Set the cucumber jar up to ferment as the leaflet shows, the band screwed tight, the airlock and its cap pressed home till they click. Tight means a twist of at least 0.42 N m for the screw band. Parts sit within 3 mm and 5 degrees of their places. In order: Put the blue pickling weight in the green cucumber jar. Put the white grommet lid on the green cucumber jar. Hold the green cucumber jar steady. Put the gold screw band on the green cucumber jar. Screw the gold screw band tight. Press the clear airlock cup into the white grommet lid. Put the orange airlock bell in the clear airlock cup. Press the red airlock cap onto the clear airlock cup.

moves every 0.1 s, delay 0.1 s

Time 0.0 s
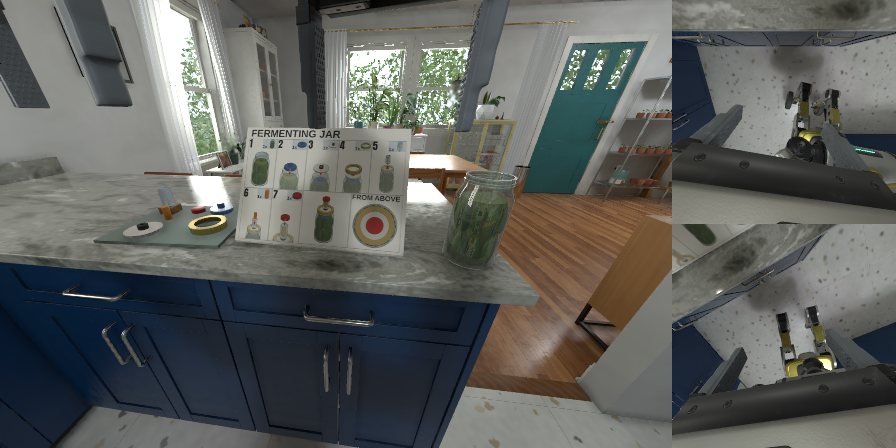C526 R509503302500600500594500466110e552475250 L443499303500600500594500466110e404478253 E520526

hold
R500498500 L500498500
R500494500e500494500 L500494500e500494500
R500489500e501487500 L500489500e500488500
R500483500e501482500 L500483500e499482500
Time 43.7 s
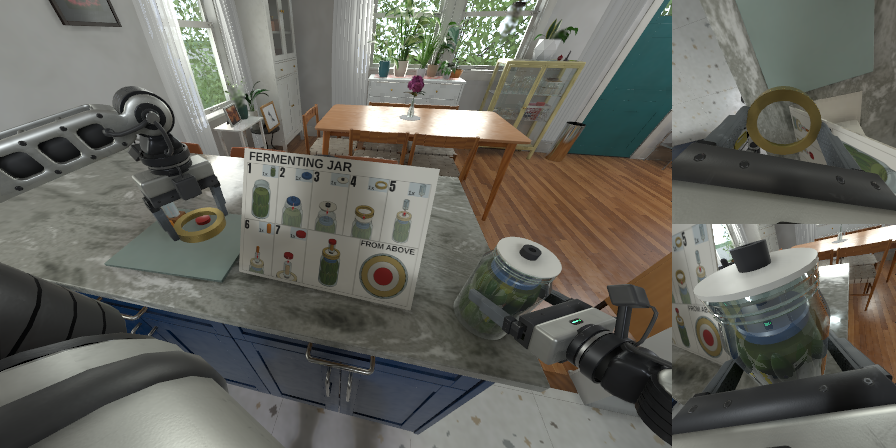C540 R575591312476534591597500525103e621546204 L430575338499600500560500580091e383535286 E531540

L547478478500470499500
L549480480500469500500
L551481482499469500500
L552483483499468499500
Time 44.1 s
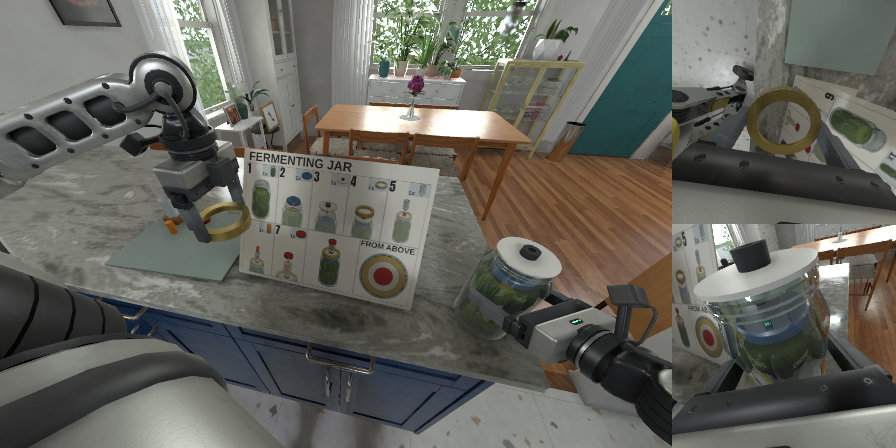C540 R575591312476534591597500525103e621546204 L450565329499600501520499598091e389532297 E531540

L552484484500467499500e534482539
L552485485500466499500e539478537
L553486486499465499500e544476534
L553487487499465499500
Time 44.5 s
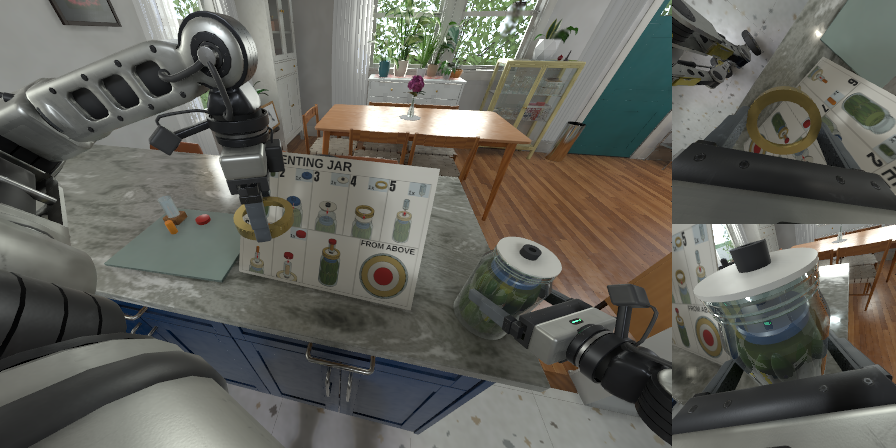C540 R575591312476535591597500525103e621546204 L472558322500600501471499596091e404524315 E531540

L553488489500466500500
L554489490500466500500
L554491490500466499500
R500500500 L554492491500467499500
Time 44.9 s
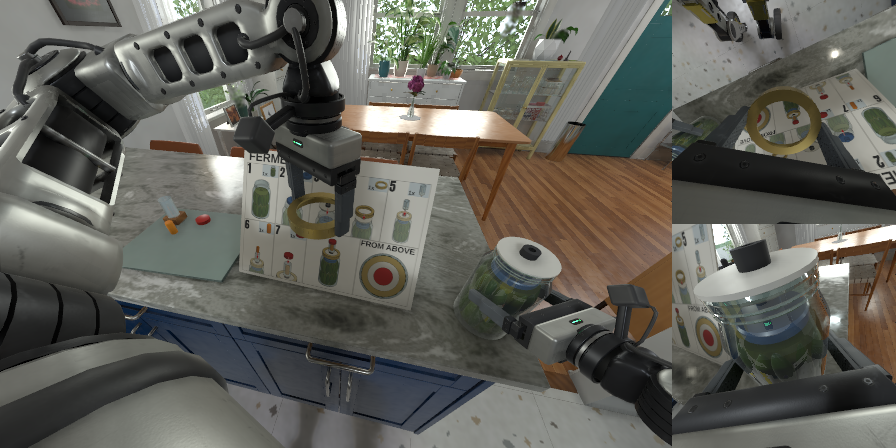C540 R575591312476534591597500525103e621546204 L495552316499600500428500569091e426514326 E531540

L554492492500467499500e553478503
L554493493500468499500
L554494493501470499500
L555496494501471500500
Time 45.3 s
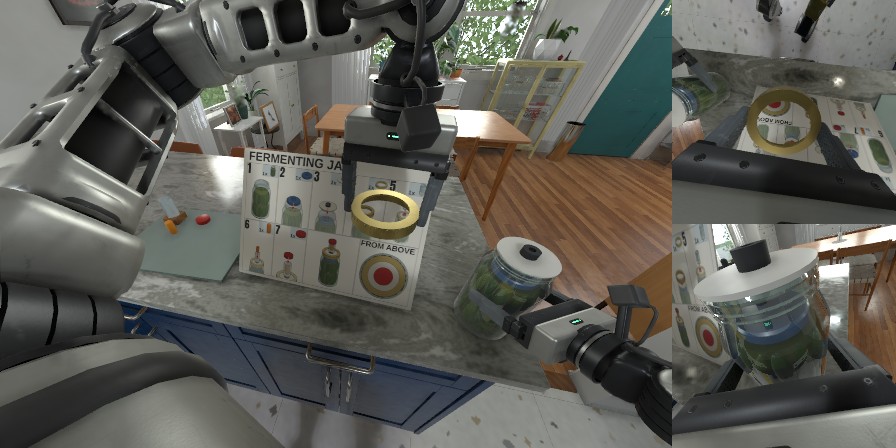C540 R575591312476534591597500525103e621546204 L519549313500600499404500527091e449505329 E531540

L556498495500472500500
L556499496500474499500
L555502498500476499500
L555505499501478499500
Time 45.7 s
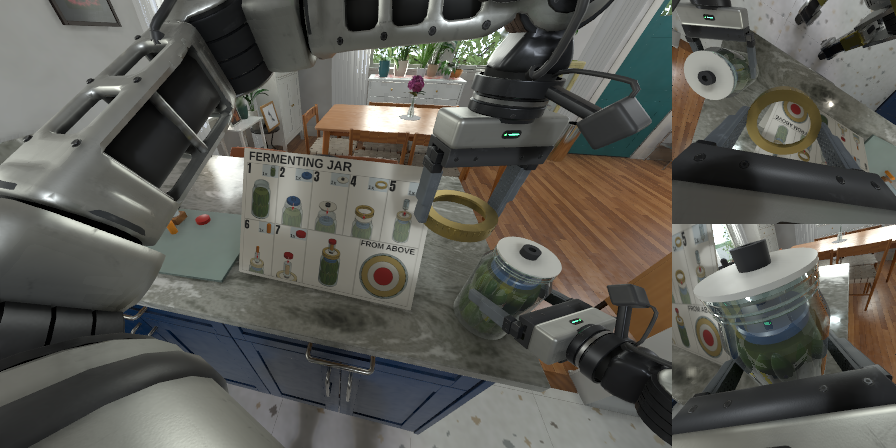C540 R575591312476535591597500525103e621546204 L543548310499600500401499486091e473501324 E531540

L555509500501479499500
L552514501500482499500
L545520502500485499500
L530523502501489499500
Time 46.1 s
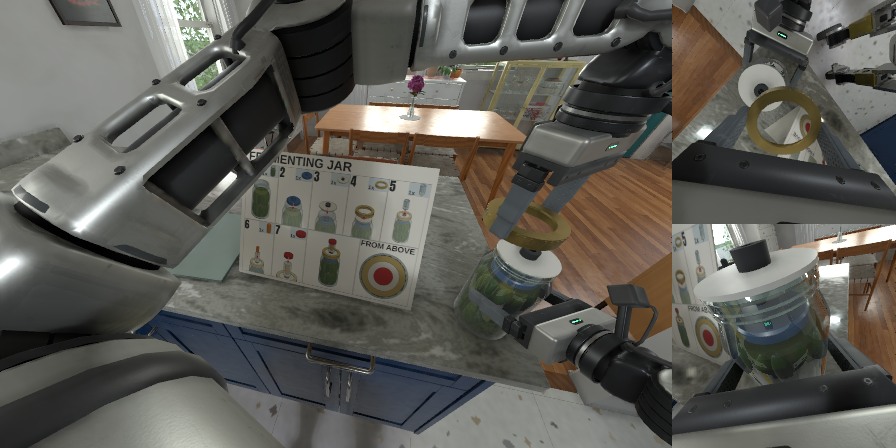C540 R575591312476535591597500525103e621546204 L564550309499600500409499459091e495503313 E531540

L516521503501494499500
L506512503500497499500
hold
hold
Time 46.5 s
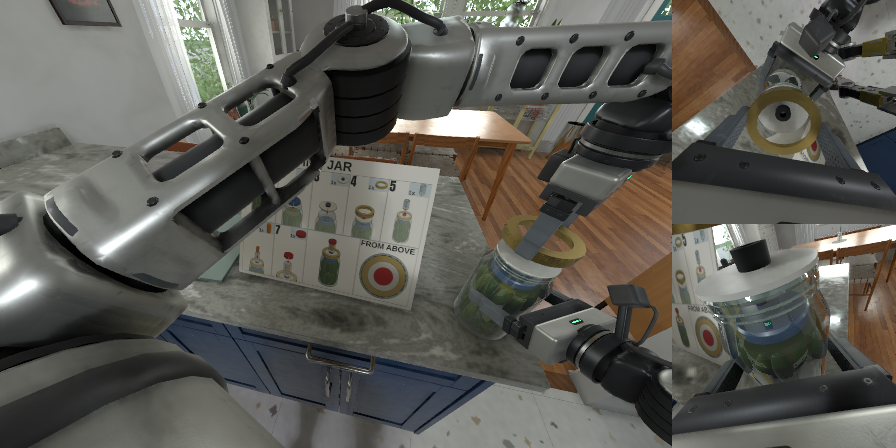C540 R575591312476534591597500525103e621546204 L575559309500600500415500447091e503509309 E531540

hold
hold
L500509500
L501517500
L501517500
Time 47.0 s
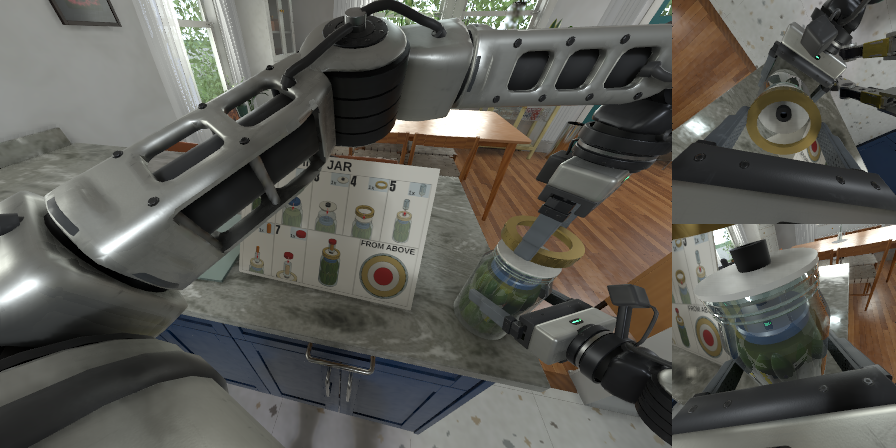C540 R575591312476534591597500525103e621546204 L575561310500600500416500446091e503509309 E531540

L500512500
L500510500
L500509500
L500506500
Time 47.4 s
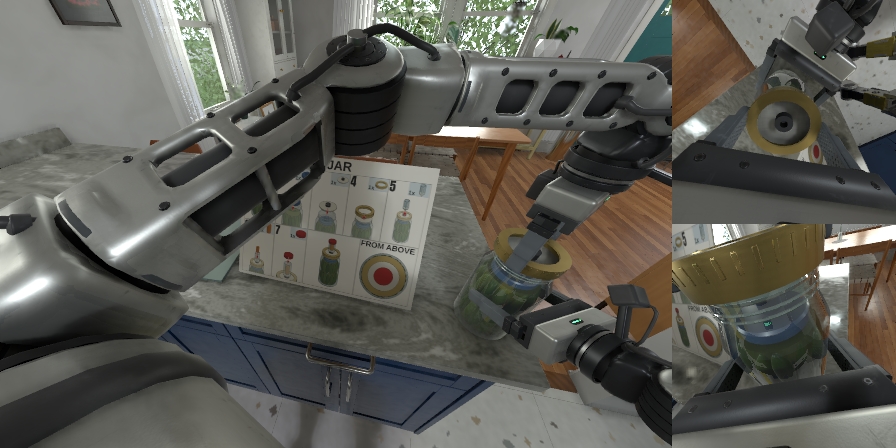C540 R575591312476534591597500525103e621546204 L576567310500600500416500446092e503512310 E531540

hold
hold
L499501501500500500500
R500500500
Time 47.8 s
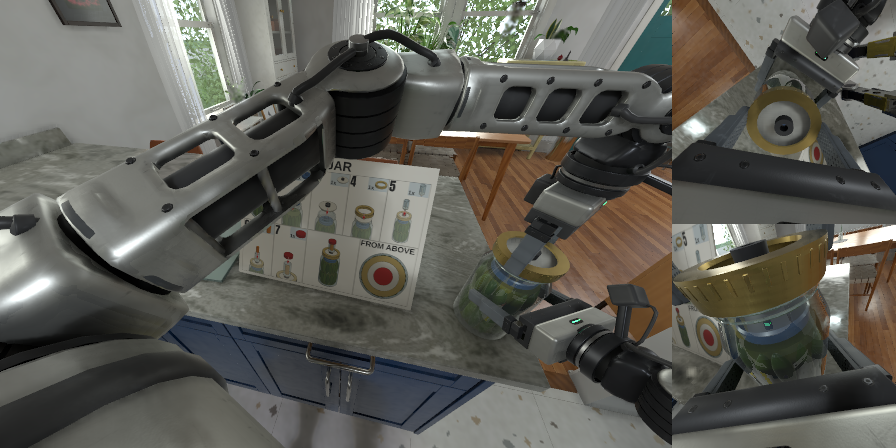C540 R575591312476534591597500526103e621546204 L576568310500600500416500446091e503513310 E531540

L499501501500502500500
L499502501500512500500
L499503501500524500500
L498504500500535500500
L498504501500543500500
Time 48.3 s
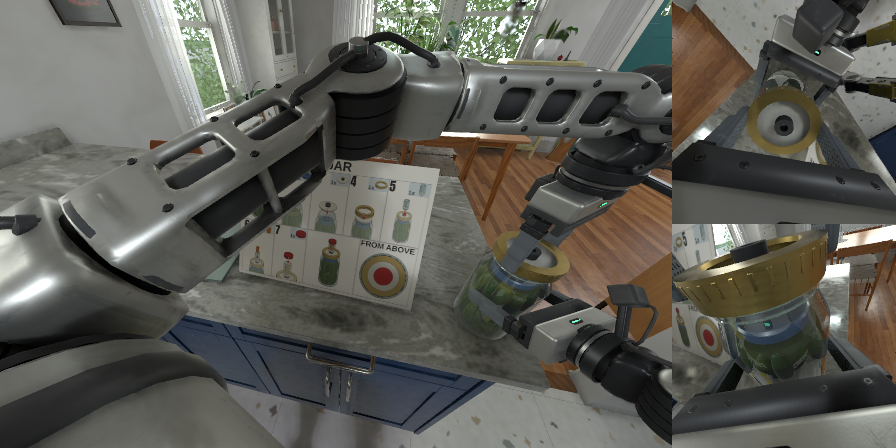C540 R575591312476534591597500526103e621546204 L576568310500600500408500462091e503513311 E531540

L498504501500547501500
L498504501501548500500
L498504501500548500500
L498504501500549501500
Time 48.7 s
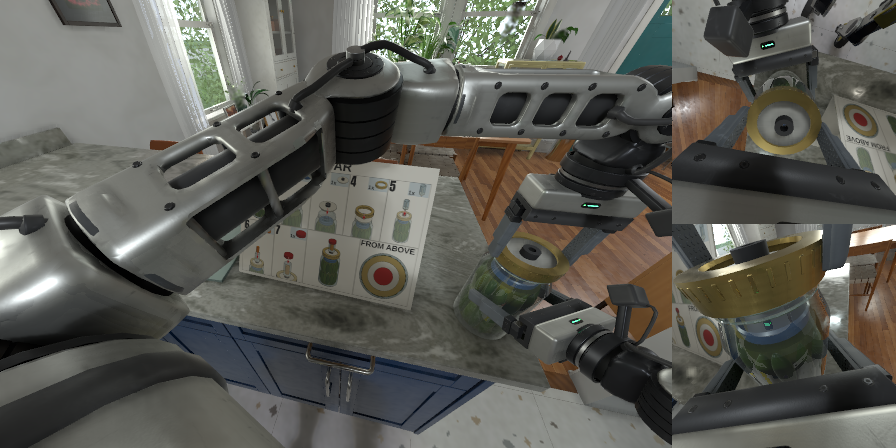C540 R575591312476534591597500526103e621546204 L575568310500600500404500527091e503515311 E531540

L497504501501549500500
L497504502501548500500
L497504502500548501500
L498504502500548501500
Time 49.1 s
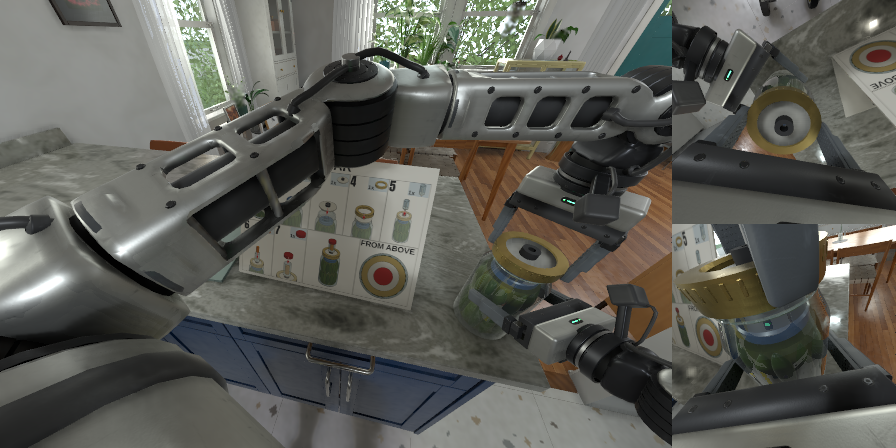C540 R575591312476534591597500526103e621546204 L575568310501600500445500584091e503516312 E531540

L497504502500548501500
L497504503500548501500
L498504503501548501500
L498504503501548501500
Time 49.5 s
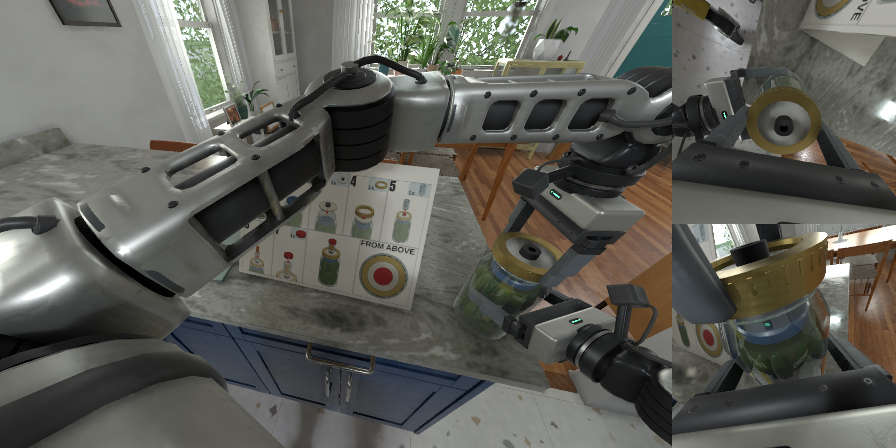C540 R575591312476534591597500526103e621546204 L575568310501600500513500599091e503518313 E531540

L498504503501548501500
L498504503501548501500
L498505503501548501500
L499504503501548500500
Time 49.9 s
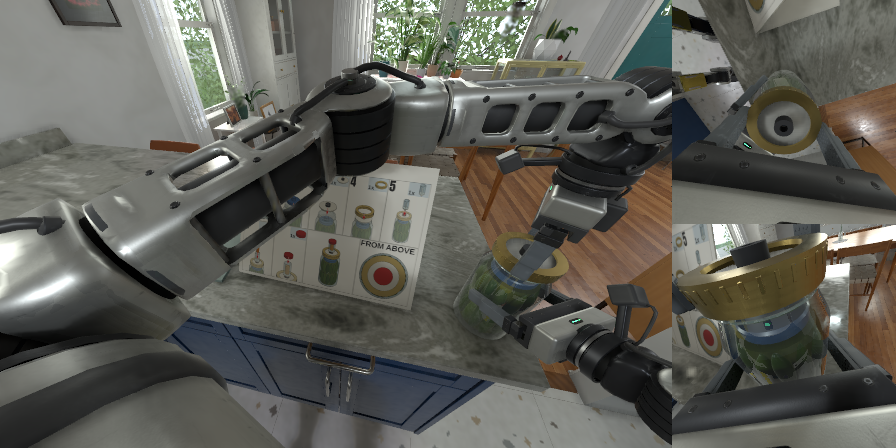C540 R575591312476534591597500526103e621546204 L575568310501600499569500573091e503519313 E531540

L499504503501548500500
L499504503501548500500
L499504503501547500500
L500504503501547500500
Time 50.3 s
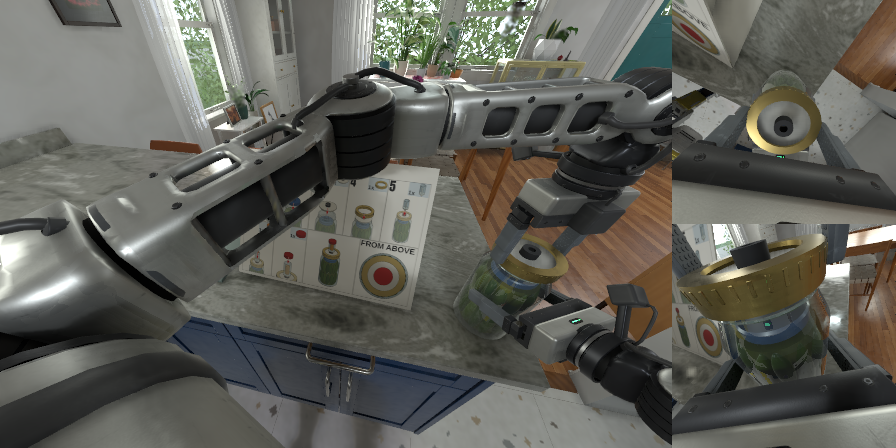C540 R575591312476534591597500526103e621546204 L576569310500600499600500501091e503520313 E531540

L500504503501548500500
L500504503501548500500
L500504502501548500500
L500505502501548500500
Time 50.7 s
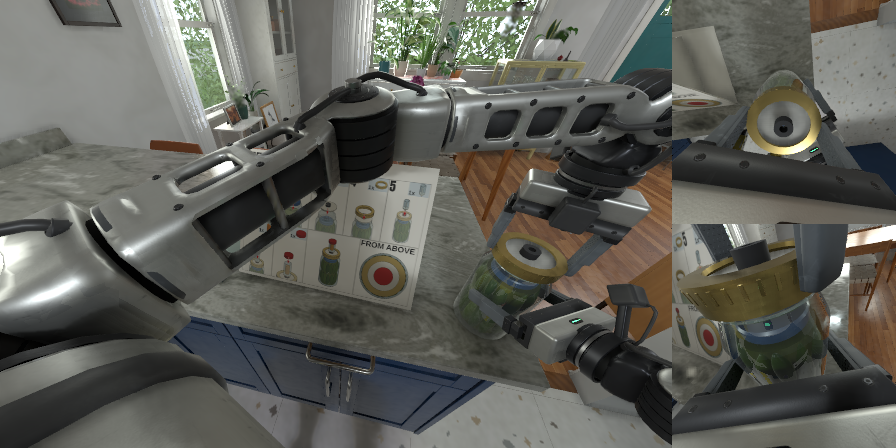C540 R575591312476534591597500526103e621546204 L576569310500600499577500436091e504521312 E531540

L500504502500544500500
L500504502500538500500
L500504502500525499500
L500504502500511500500
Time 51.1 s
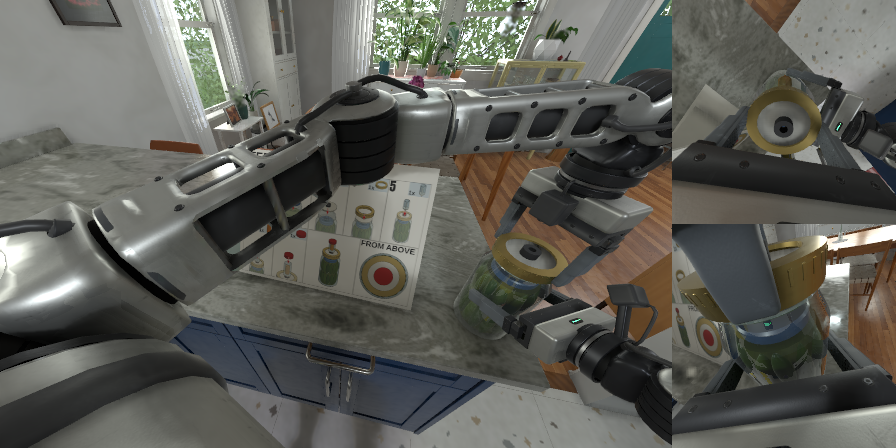C540 R575591312476534591597500526103e621546204 L576569310500600500523500403091e504521312 E531540

hold
hold
L500500501
hold
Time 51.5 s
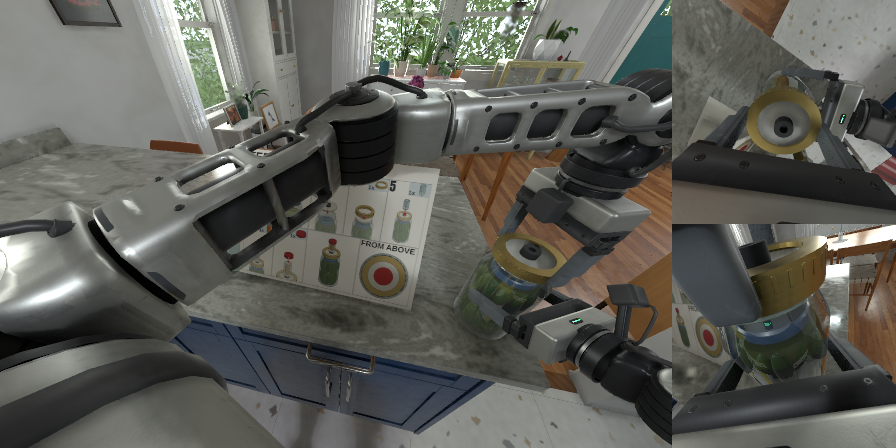C540 R575591312476534591597500526103e621546204 L576569310500600500514500401091e504522312 E531540

hold
hold
L500500500
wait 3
L500500500500500500519
L500501501
L500503502
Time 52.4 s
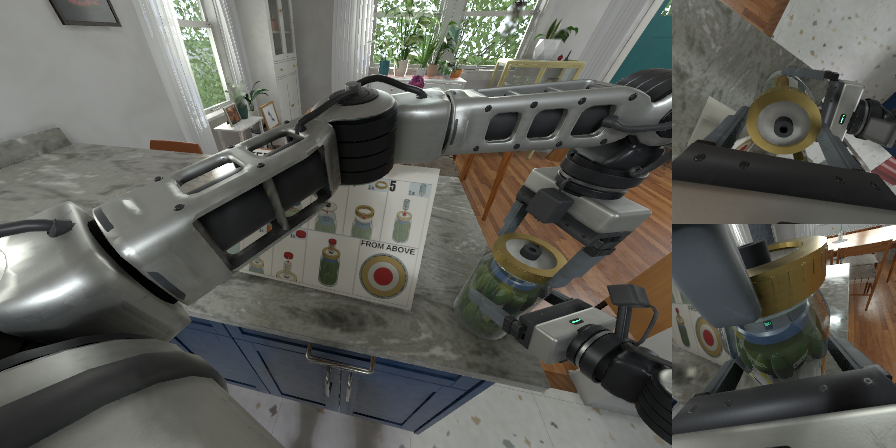C540 R575591312476535591597500526103e621546204 L576569310500600500514500401106e504521312 E531540

hold
hold
L499499499500497500500
L498498499500491500500
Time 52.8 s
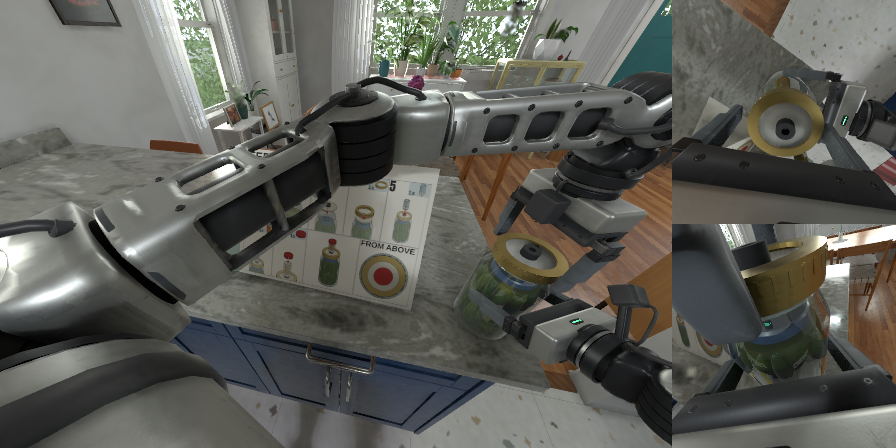C540 R575591312476534591597500526103e621546204 L576570310500600500514500401110e504522312 E531540

L498498500500483500500
L499499500500476500500
L500500500500466500500
L500500500500455500500
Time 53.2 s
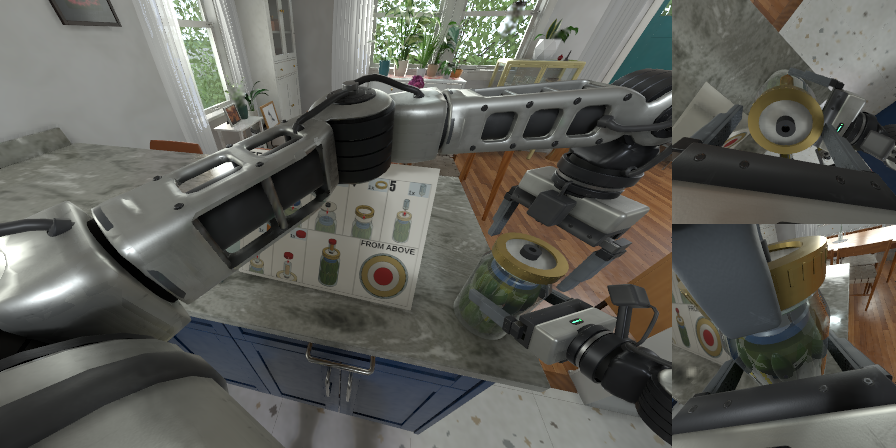C540 R575591312476534591597500526103e621546204 L575569310500600500532500405110e504521313 E531540

L500500500500449500500
L500500500500448500500
L500500500500447500500
L500500500500447500500
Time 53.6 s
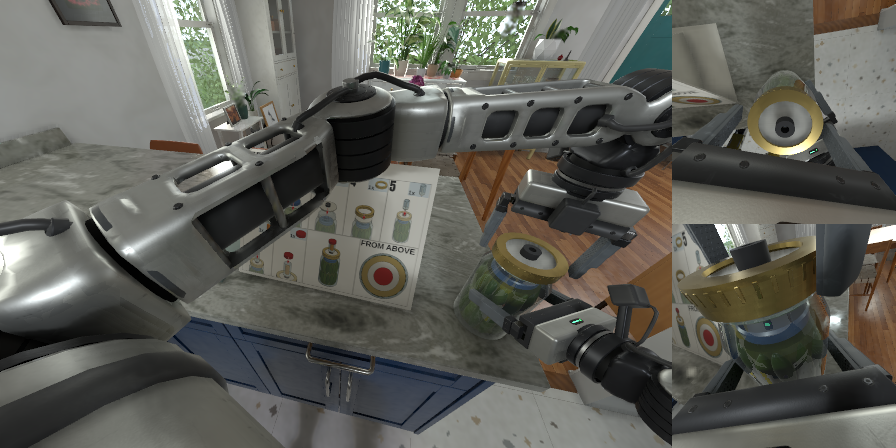C540 R575591312476534591597500526103e621546204 L575569310500600500584500446110e504521313 E531540

L500500500500448499500
L500501500501448499500
L500501500500447500500
L500500500500447500500
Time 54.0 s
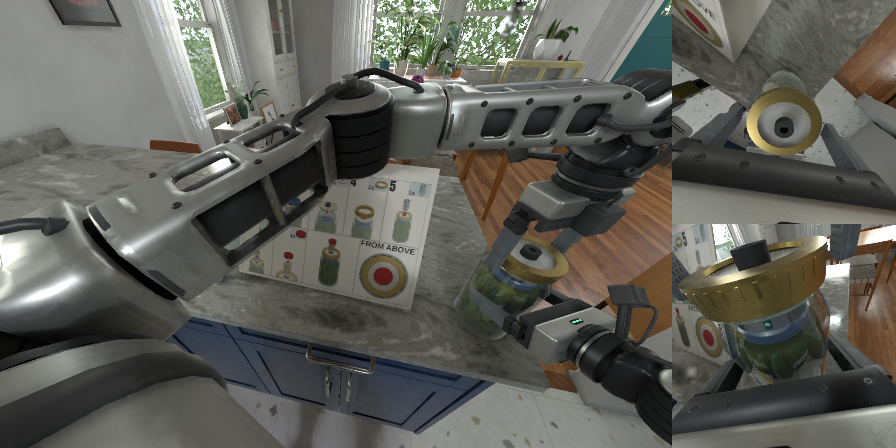C540 R575591312476534591597500526103e621546204 L575569310500600500598500522110e503520313 E531540

L500499500500448500500
L500500500500448500500
L500500500500447500500
L500500500500447500500
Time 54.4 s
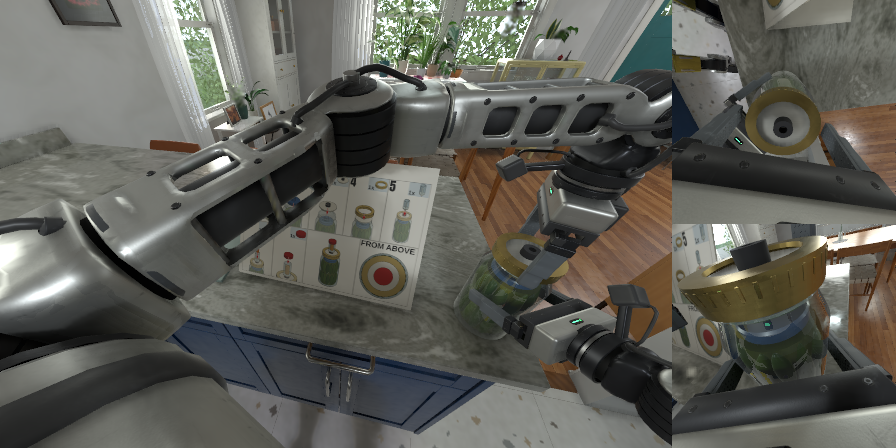C540 R575591312476534591597500526103e621546204 L575569310500600500545500589110e503519312 E531540

L500500500500448500500
L500500500500448500500
L500500500500448499500
L500500500500447499500
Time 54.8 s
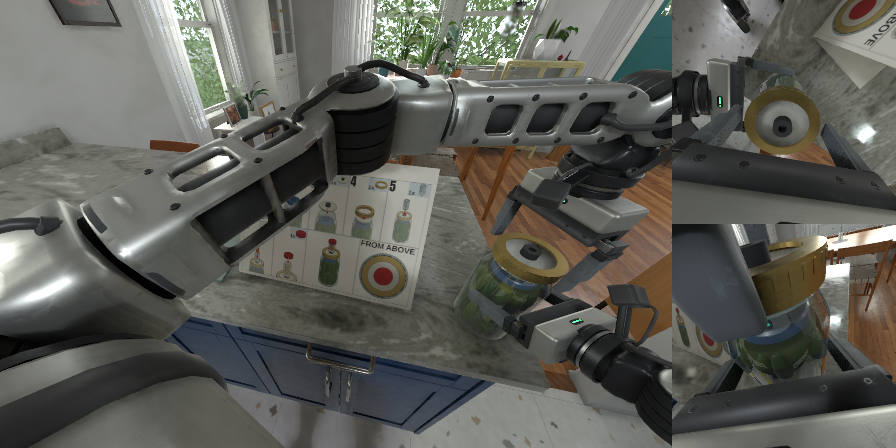C540 R575591312476534591597500526103e621546204 L575569310500600500468500595110e503518312 E531540

L499500500500447500500
L499500500500448500500
L500500500500448500500
L500500500500448500500
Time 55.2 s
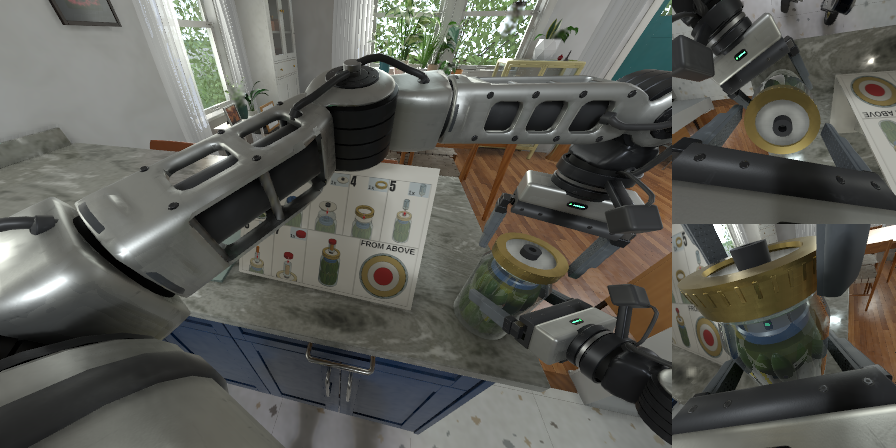C540 R575591312476534591597500526103e621546203 L575569310500600500415500553110e503517312 E531540

L500500500500454500500
L500500500500462500500
L500500500500473500500
L500500500500484500500
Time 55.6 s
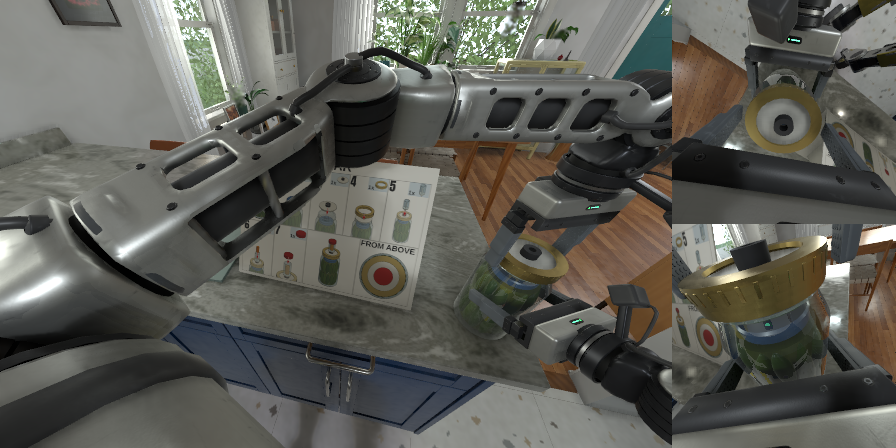C540 R575591312476534591597500526103e621546204 L575569310500600500401500484110e503516312 E531540

L500500500500492500500
L500500500500496500460
L500500500500497500460
L500500500500498500460
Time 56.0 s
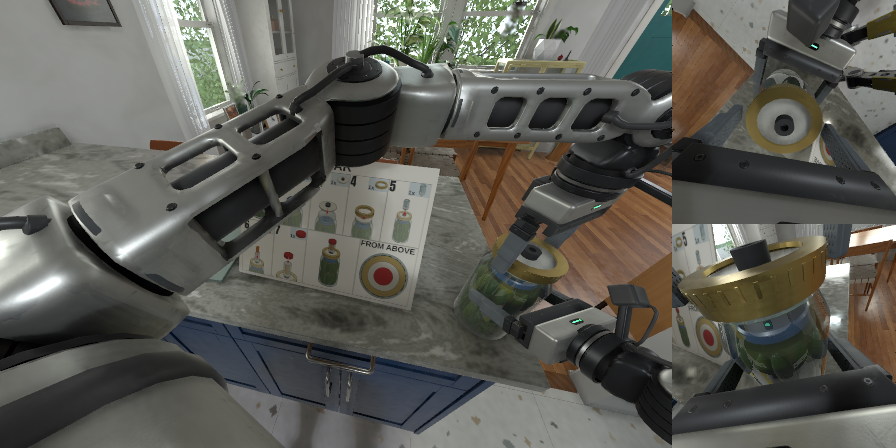C540 R575591312476534591597500526103e621546203 L575569310500600500408500461098e503515311 E531540

L499500500500499500490
L499500500500500500490
L499500500500500500490
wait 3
L499500500500504500500
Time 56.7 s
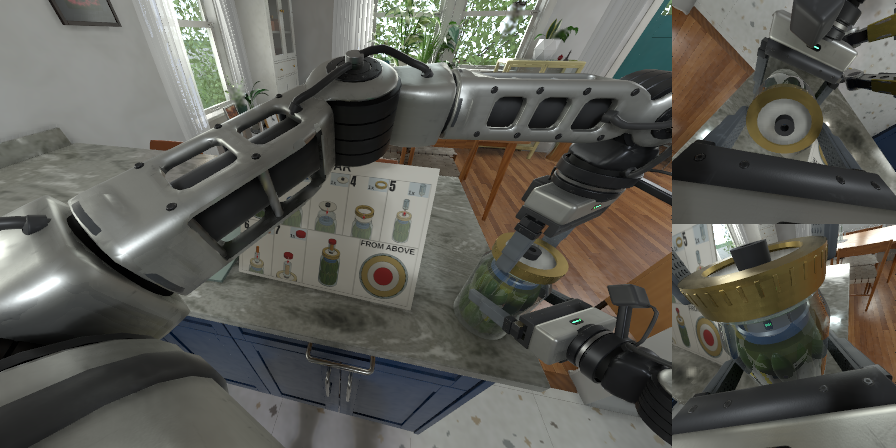C540 R575591312476534591597500526103e621546203 L575569310500600500408500460093e503515312 E531540

L499502500500515500500
L499504500500527500500
L499506500500538501500
L499506500500545501500
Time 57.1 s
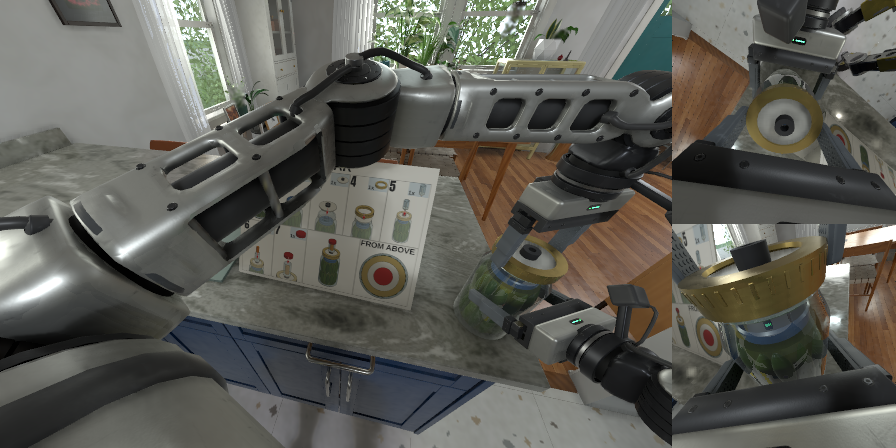C540 R575591312476534591597500526103e621546204 L575569310500600500401500486093e503516312 E531540

L499506500500547501500
L498505500500548501500
L498505500500548501500
L498505500500548501500
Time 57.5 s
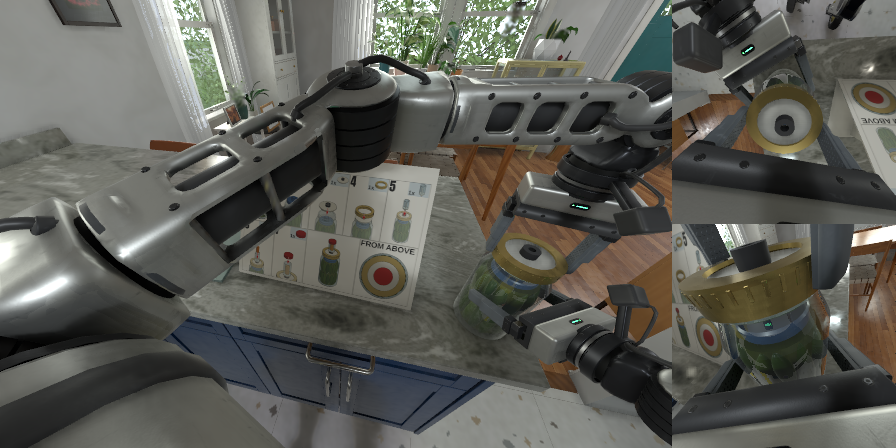C540 R575591312476534591597500526103e621546204 L576569310501600500415500553093e503517312 E531540

L497505500500548501500
L497505500500548501500
L497505501500548501500
L497505501501548501500
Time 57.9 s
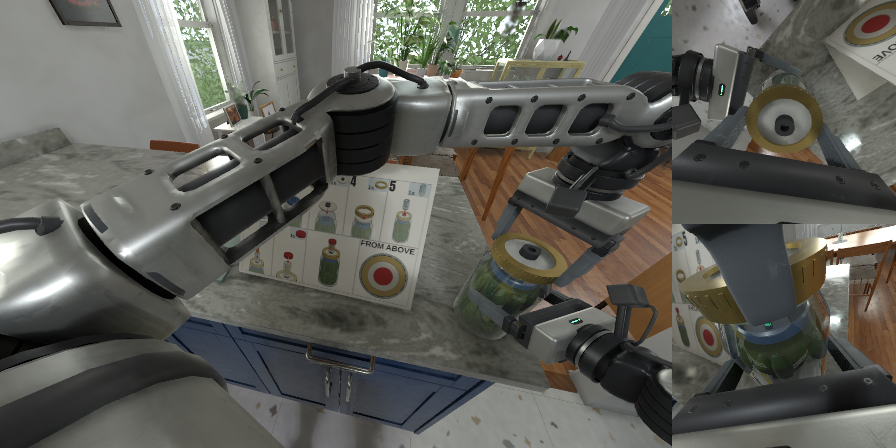C540 R575591312476534591597500526103e621546204 L576569310501600500462501592093e503519312 E531540

L497505501501548501500
L497505502501548501500
R500500500500500501500 L497505502501548501500
L497505503501548501500
